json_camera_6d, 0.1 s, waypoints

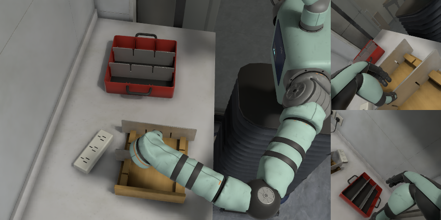R 164 -385 890, -6 59 81, -99 -12 1, 81, tips 13 -10 103, 18 89 104, 3 90 105. L -31 127 962, -7 59 81, -11 80 -59, 22, tips 12 -22 104, 20 -57 105, 5 -57 105. Base. Camera 964, 7 -59 -81
{"right": {"position": [0.164, -0.385, 0.890], "rotation": [-0.098, 0.802, -0.589, -0.993, -0.118, 0.005], "gripper": 0.081, "thumb": [0.013, -0.010, 0.103], "index": [0.018, 0.089, 0.104], "middle": [0.003, 0.090, 0.105]}, "left": {"position": [-0.031, 0.127, 0.962], "rotation": [0.992, 0.125, -0.009, -0.106, 0.799, -0.591], "gripper": 0.022, "thumb": [0.012, -0.022, 0.104], "index": [0.020, -0.057, 0.105], "middle": [0.005, -0.057, 0.105]}, "base": [0.000, 0.000, 0.000]}

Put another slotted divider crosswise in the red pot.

{"right": {"position": [0.164, -0.386, 0.890], "rotation": [-0.098, 0.802, -0.589, -0.993, -0.118, 0.005], "gripper": 0.081, "thumb": [0.013, -0.010, 0.103], "index": [0.018, 0.089, 0.104], "middle": [0.003, 0.090, 0.105]}, "left": {"position": [-0.032, 0.133, 0.970], "rotation": [0.992, 0.126, -0.008, -0.106, 0.799, -0.592], "gripper": 0.018, "thumb": [0.012, -0.025, 0.104], "index": [0.020, -0.056, 0.105], "middle": [0.005, -0.055, 0.105]}, "base": [0.000, 0.000, 0.000]}
